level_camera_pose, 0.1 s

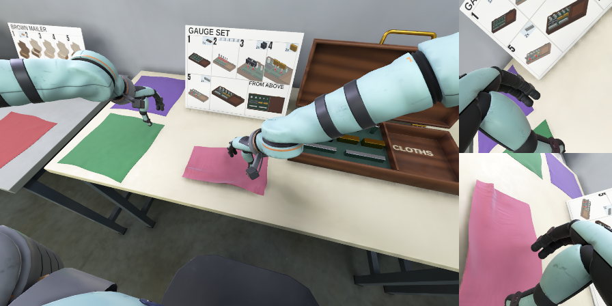R 20 438 297, 0 100 0, -66 0 76, 60, tips 13 3 104, 18 75 105, 3 75 105. L -235 361 417, 0 100 0, -24 0 -97, 56, tips 13 -5 104, 18 -73 105, 4 -74 105. Base. Head 14 46. Camera 514, -3 80 60, 100 3 0
R505609324500600500434500576060t500500500i500500500m500500500 L441590354500600500476500403056t500500500i500500500m500500500 B500500500 E500500

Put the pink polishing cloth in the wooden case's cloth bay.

R502609326500600500423500564060
